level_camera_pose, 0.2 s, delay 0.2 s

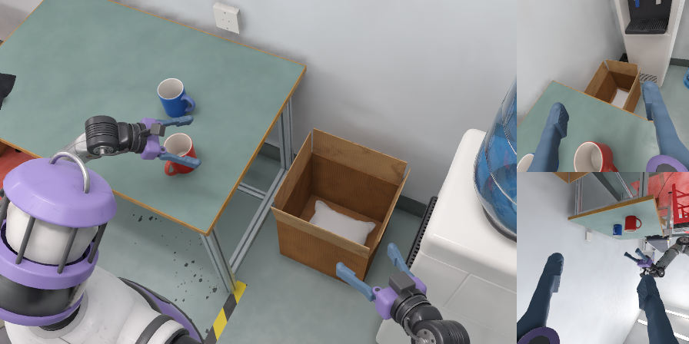R 132 985 366, -43 39 81, -90 -19 -39, 100. L -241 1041 695, 81 53 24, 19 15 -97, 100. Camera 1296, -7 86 50, 100 8 0
R533746341457539581410481461100 L440760424581553524519515403100

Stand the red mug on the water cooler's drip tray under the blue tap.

R532747342456540581410482460094 L439759424
